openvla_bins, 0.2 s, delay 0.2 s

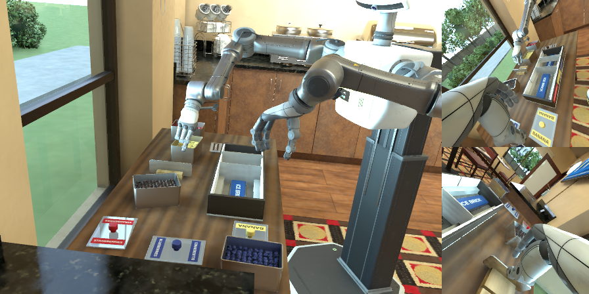R -137 -1 1452, -26 93 26, -7 25 -97, 11, tips 15 32 134, 17 70 135, 7 47 80, -11 44 71. L 144 6 988, -7 93 37, 70 31 -64, 57, tips 13 -14 134, 25 -87 136, 7 -87 135, -11 -88 131. Base. Camera 660, 7 -93 -37

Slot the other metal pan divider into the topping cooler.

111 132 126 129 127 131 27 128 128 128 128 128 128 128 128 128 128 128 128 128 128 128 128 128 128 140 128 128 128 128 128 128 128 128 128 128 128 128 128 128 128
